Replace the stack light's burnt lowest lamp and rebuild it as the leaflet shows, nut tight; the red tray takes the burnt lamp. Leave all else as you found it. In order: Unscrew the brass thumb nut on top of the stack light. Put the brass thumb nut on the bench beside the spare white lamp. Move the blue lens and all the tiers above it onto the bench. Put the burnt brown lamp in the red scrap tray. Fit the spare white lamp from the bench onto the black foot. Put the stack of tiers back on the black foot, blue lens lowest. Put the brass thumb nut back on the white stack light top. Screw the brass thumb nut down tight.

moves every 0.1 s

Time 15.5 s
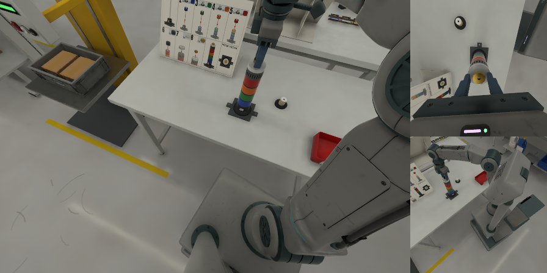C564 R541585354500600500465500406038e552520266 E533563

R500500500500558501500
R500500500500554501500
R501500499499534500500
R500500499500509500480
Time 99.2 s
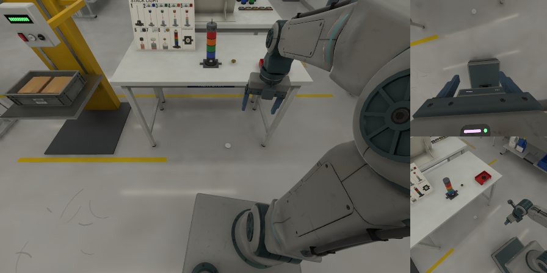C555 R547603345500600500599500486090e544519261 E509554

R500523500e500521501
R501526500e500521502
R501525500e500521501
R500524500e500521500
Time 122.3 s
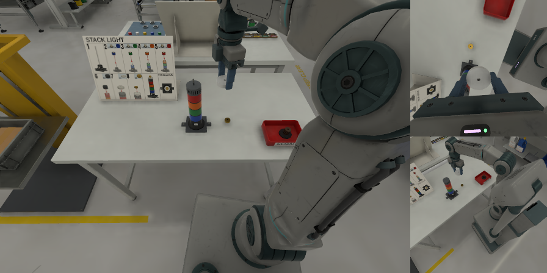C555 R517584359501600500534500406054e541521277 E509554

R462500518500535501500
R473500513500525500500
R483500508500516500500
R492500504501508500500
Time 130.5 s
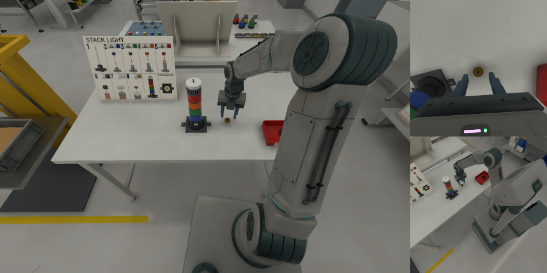C555 R527641373500600500599500485048e550532304 E509554

R500509500
R500519500
R500522501
R500516501
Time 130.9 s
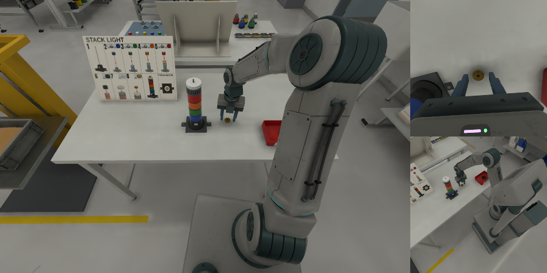C555 R527646373500600499599500485048e550534307 E509554

R500509500
hold
hold
hold
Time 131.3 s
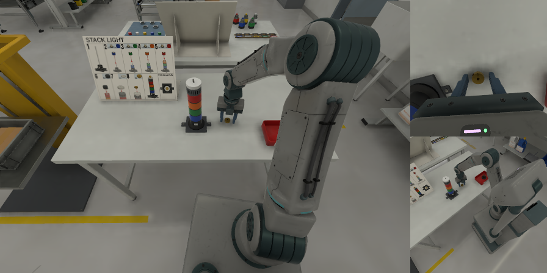C555 R527649373500600500599500485048e550535308 E509554

R500500500500500500471
hold
hold
hold
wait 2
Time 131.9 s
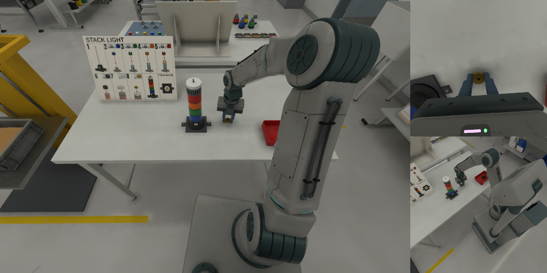C555 R527649373500600499599500485027e550535308 E509554

R500485500500499500500
R500469500500497500500
R500454500500486500500
R500447500500473500500
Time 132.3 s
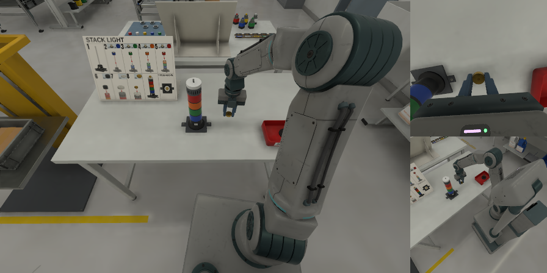C555 R527635373500600500600500499027e550532303 E509554

R500444500500459500500
R500445499500450500500
R500447500500446500500
R500446500500445500500
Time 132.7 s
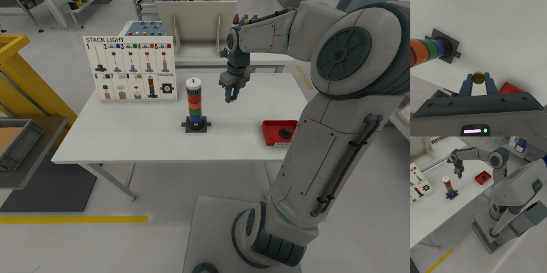C555 R527612373500600500577500564027e552527294 E509554

R500446500500445500500
R500447500500445500500
R498450499500445500500e507499495
R495453498500445500500
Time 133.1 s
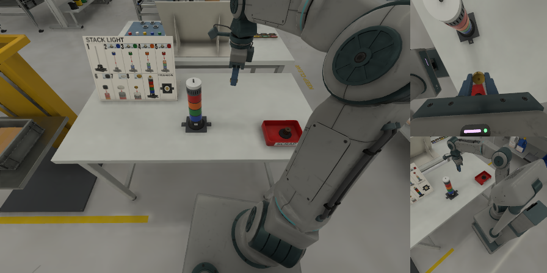C555 R526590373500600500508500600027e554526290 E509554

R487462496500445500500
R478473494500445500500
R468485491500445500500
R461495488500445501500
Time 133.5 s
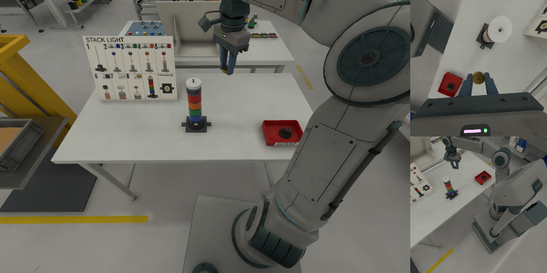C555 R516580370500600500435500576027e554526290 E509554

R454502486500445501500
R451506485500446500500
R454507486500451500500
R461507487500458501500e499507516
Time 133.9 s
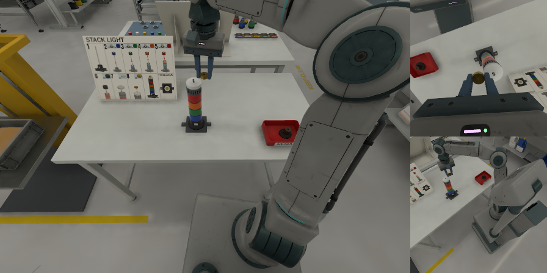C555 R497582364501600500401501512027e553528295 E509554

R472504490500469501500
R482503494500480501500
R491501497500491500500
R497500499500497500500
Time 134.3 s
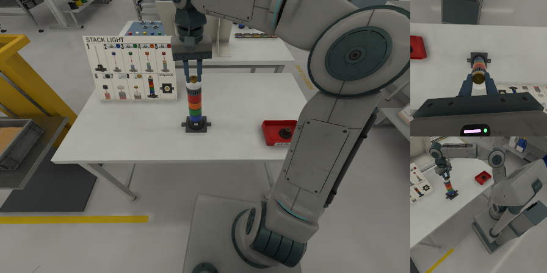C555 R490583361500600500401500487027e552530299 E509554

hold
hold
hold
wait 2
R499500511
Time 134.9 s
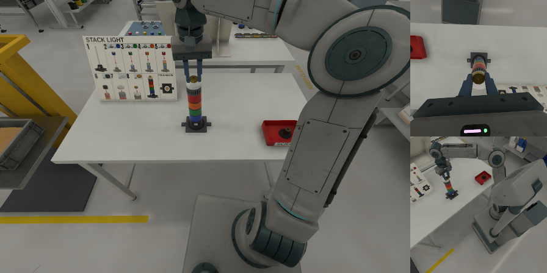C555 R490583361500600500401500487027e552530299 E509554

R498500520
R498504520
R499506512
R500504505
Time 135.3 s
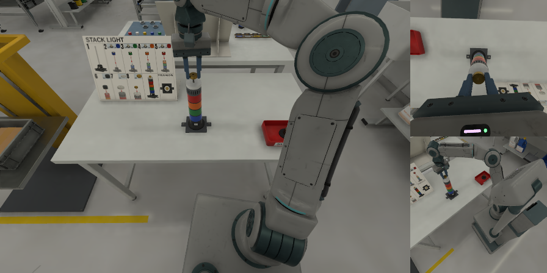C555 R489585368500600500401500487027e551533305 E509554

hold
hold
hold
R500501500
R500503500
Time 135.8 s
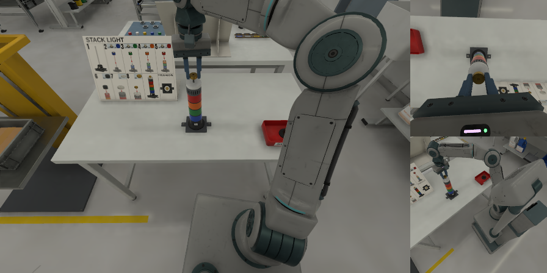C555 R490585369500600500401500487027e551533306 E509554

R500504499
R500505499
R500505500
R500505500
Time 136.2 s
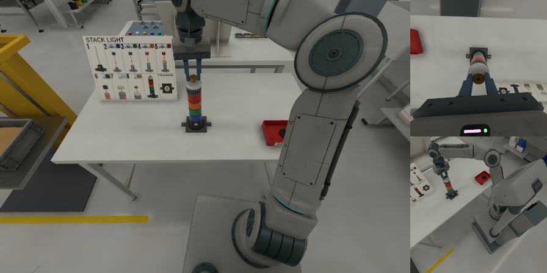C555 R489587368500600500401500487027e551533306 E509554

R500505500
R501505500
R501506500
R500500500
hold
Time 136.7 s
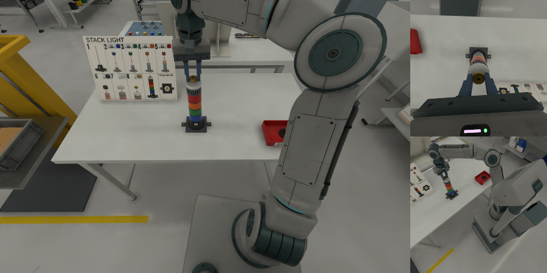C555 R489588369500600500401500487027e551534306 E509554

hold
hold
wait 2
R501500500500523500500
R501500500500545500500
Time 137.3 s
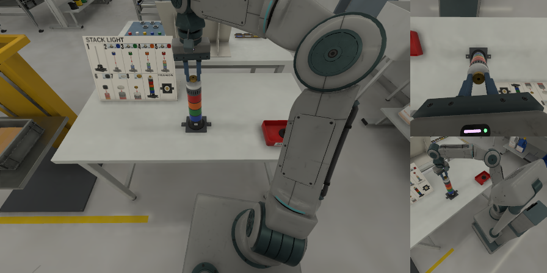C555 R489588368500600500400500498027e550533305 E509554

R501500500500556499500
R501500500500557499500
R500500500500557499500
R500500500500556499500
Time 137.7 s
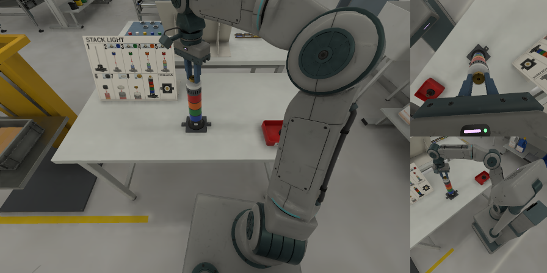C555 R489588369500600500430500571027e546530301 E509554

R500500500500556500500
R500500500499556500500
R500499500499557499500
R500499500499557500500
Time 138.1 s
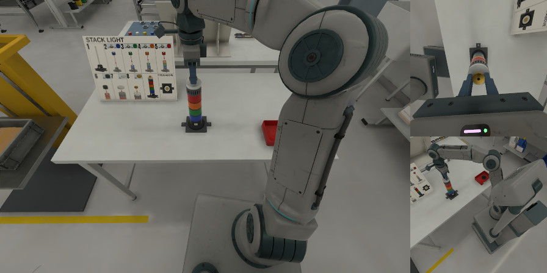C555 R489588368500600500492500600027e541529297 E509554

R500499500500557500500
R500499500500556500500
R500499500500556500500
R500499500500557500500
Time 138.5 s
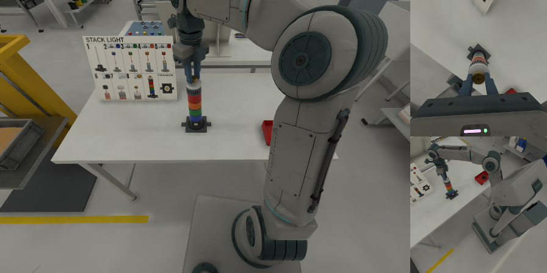C555 R489588368500600500575500567027e538528295 E509554

R500499500499557500500
R500499500499556500500
R500499501500556500500
R500499501500557500500
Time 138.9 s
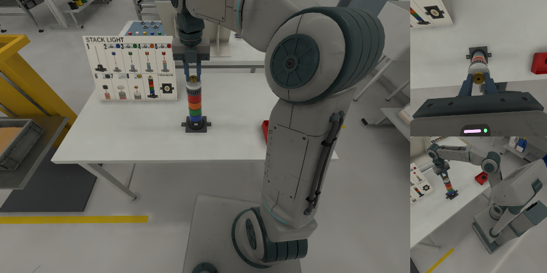C555 R489588368500600500600500492027e535527294 E509554

R500499501500557500500
R501499501500557499500e498499498
R501499500500557499500
R501499500500557500500
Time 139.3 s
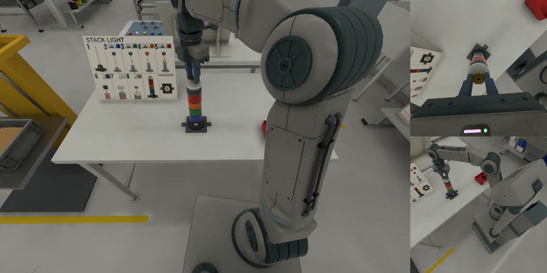C555 R489588368500600500562500421027e534527292 E509554

R501499500500556500500
R501499500500556500500
R500499500499557500500
R500499500499553500500
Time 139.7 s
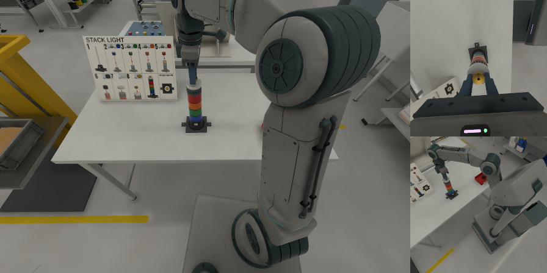C555 R489588368500600500485500401027e532527291 E509554

R500499500500534500500
R501499500500513500500
hold
hold
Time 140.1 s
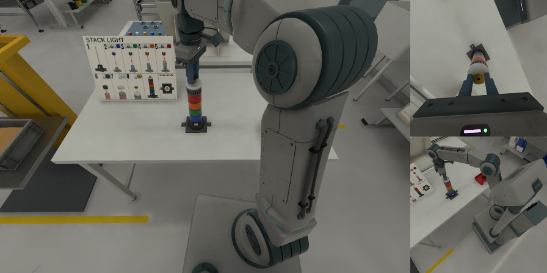C555 R489588368500600500457500410027e531526291 E509554

R501499500500477500511
R501499500500454500500
R500500500500443500500
R499501500500443500500
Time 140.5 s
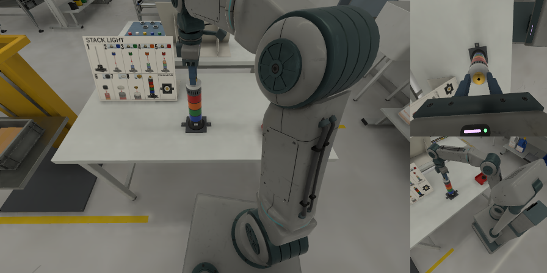C555 R490588369500600500507500400038e532527291 E509554

R500500500500442500500
R501500500500442500500
R500500499500442500500
R499500499500443500500
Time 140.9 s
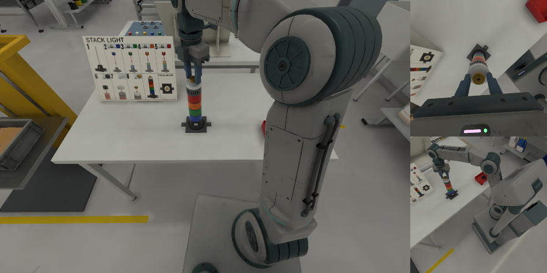C555 R489588368500600500578500438038e534527293 E509554

R500500500500443500500
R501500500500442500500e509502505
R501500500500442500500
R501500500500443500500
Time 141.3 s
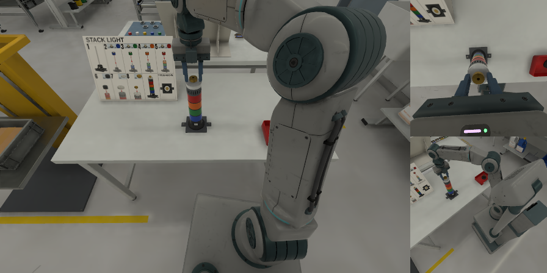C555 R490588368500600500599500516038e537527294 E509554

R499500500500443501500
R499500500500442501500
R500500500500442500500
R500500500501442500500
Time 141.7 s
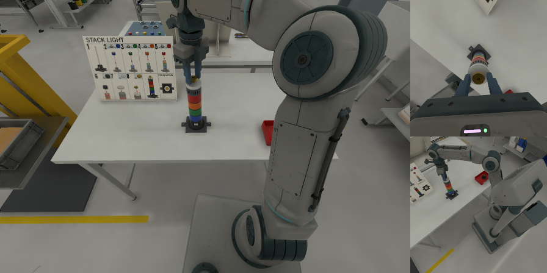C555 R489588368500600500555500584038e539528296 E509554

R500500500501442500500
R501500500500443500500
R501500500500443500500
R500501500500442500500e512504508
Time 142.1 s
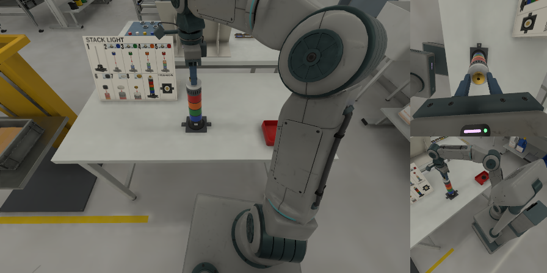C555 R489588368500600500476500597038e543529298 E509554

R500500499500442500500
R500500500500443500500
R500500500500443501500
R500500500500442501500
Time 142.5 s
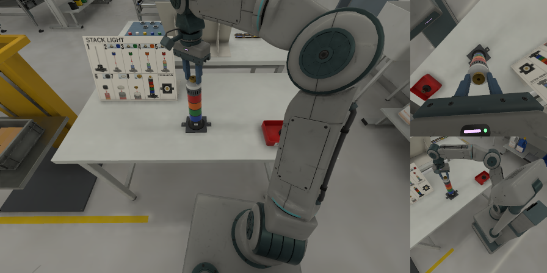C555 R489588368500600500412500547038e547531302 E509554

R501501500500442500500
R500500500500446500500
R500500500500466500500
R500500500500491500481
